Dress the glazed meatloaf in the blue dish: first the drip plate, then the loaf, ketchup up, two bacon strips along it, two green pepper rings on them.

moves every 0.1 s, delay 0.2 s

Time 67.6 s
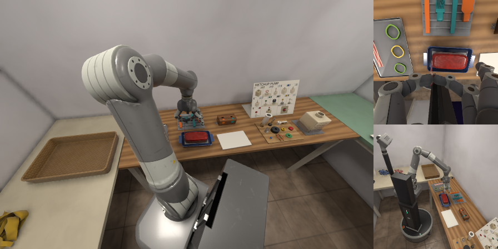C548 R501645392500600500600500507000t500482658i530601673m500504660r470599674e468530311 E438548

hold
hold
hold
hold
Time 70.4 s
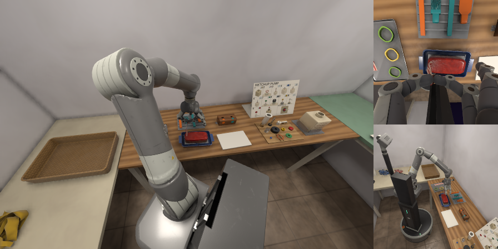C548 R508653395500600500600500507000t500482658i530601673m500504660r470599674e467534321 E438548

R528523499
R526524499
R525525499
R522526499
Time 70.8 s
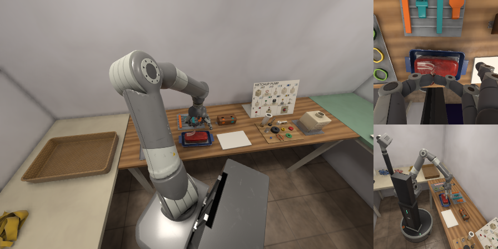C548 R520663395500600499600500507000t500482658i530601673m500504660r470599674e470539331 E438548

R519525498
R516521498
R512517498
R508512499
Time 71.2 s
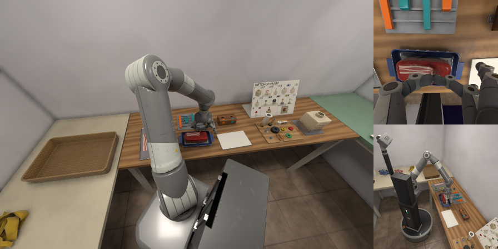C548 R529674395500600499600500507000t500482658i530601673m500504660r470599674e474544339 E438548

R505508499
R503504500
hold
hold
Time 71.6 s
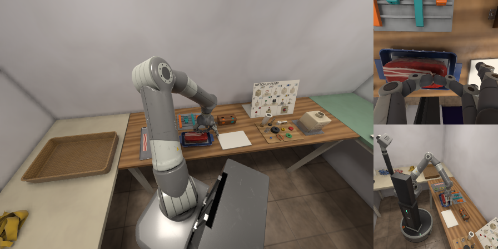C548 R532678394500600500600500507000t500482658i530601673m500504660r470599674e476546342 E438548

hold
Rt500503499i500502499m500496498r500503499
R499499500t500498499i500511493m500506499r500512493
Rt500493500i500516490m500517500r500520488
R500499500t500492501i500516489m500520500r500519487
R500496500t500493501i500513490r500514489
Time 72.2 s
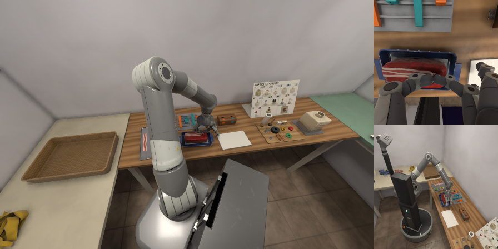C548 R531677394500600500600500507001t500481657i530606670m500506660r470606670e476546342 E438548

R500492500500501500500i500510492r500505495
R497487499502502500500t500498500r500505496
R494484498504503500500r500503497
R487485495506505500500
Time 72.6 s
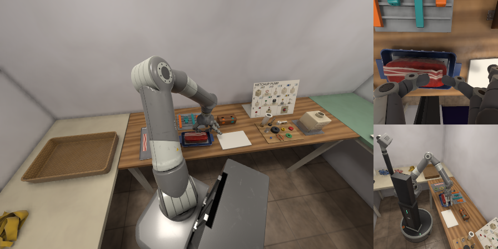C548 R531675394500600500600500506027t500474658i530622659m500524660r470620662e475544339 E438548

R480489494509507500500r500505496
R475495493512509500500r500505496
R472500492514511500500
R469502491514512501500r500504497
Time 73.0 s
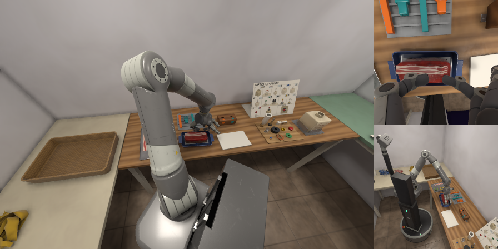C548 R525669393501599512600500497028t500473658i530624657m500525660r470620661e473536327 E438548

R467502490513512501500
R465501490509513502500
R462500490505514504500
R459500491501515507500
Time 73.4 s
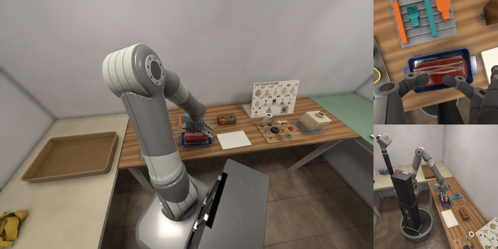C548 R511670389504595531598503479028t500473658i530624657m500525660r470624657e473529312 E438548

R457500490498516509500
R456500490497516509500
R456500490496515509500
R455499490496516509500e480503485
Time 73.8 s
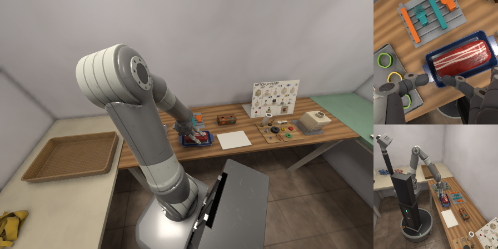C548 R492670385501595531589513457028t500473658i530624657m500525660r470624658e464529304 E438548

R455498490497516509500e482503483
R455498490498516510500e481504481
R454498489498516510500e481505480
R455498490498516509500e480506480
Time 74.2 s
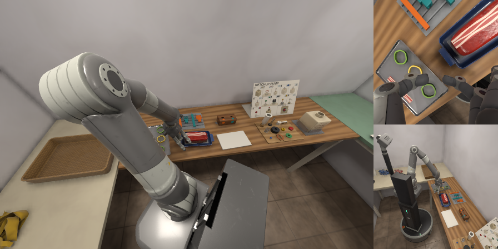C548 R472669380495596527573522436028t500473658i530624657m500525660r470624658e455531296 E438548

R456500490497516507500e477509480
R458504490495516505500e469516483
R459509491494515503500
R462514493492515501500
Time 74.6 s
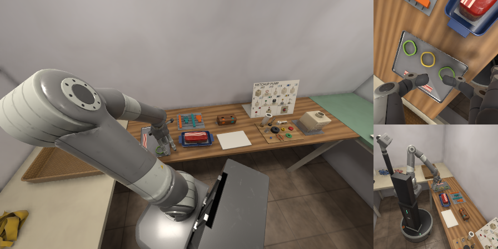C548 R453669376491596525552526418028t500473658i530624657m500525660r470624658e443535287 E438548

R464518494489514499500
R466521494488513498500
R469522494489512497500
R474521495491510498500
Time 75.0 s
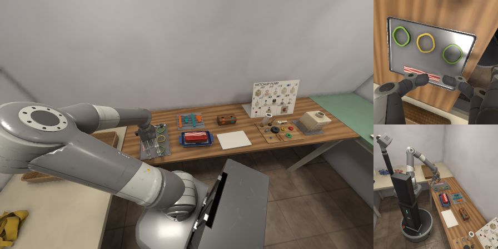C548 R436676372496599513532514406028t500473658i530624657m500525660r470624658e424550285 E438548

R479518496493507499500
R487514498496504500500
R493509499498502500500
R496504499
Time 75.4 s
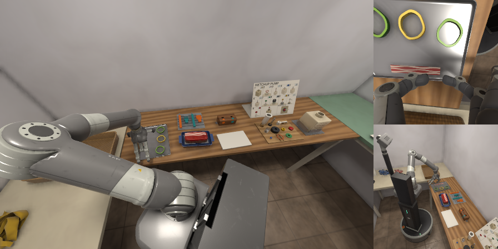C548 R426685369500600501518501402028t500473658i530624657m500525660r470624658e416560288 E438548

hold
hold
hold
hold
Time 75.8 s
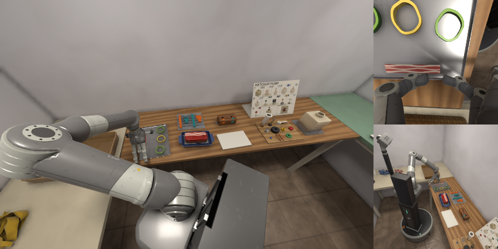C548 R424686369500600500517500401028t500473658i530624657m500525660r470624658e415561288 E438548

R501502500500498500500
R501506500500497500500
R501512500500498500500
R500517500500499500500
